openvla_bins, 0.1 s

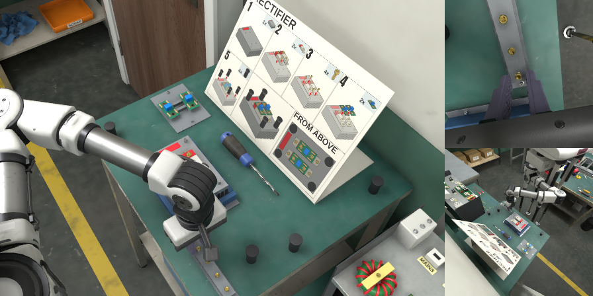R -51 195 947, -1 60 80, -82 45 -34, 20. Base. Camera 906, 0 -60 -80

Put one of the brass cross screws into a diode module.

128 128 128 128 128 128 47 128 128 128
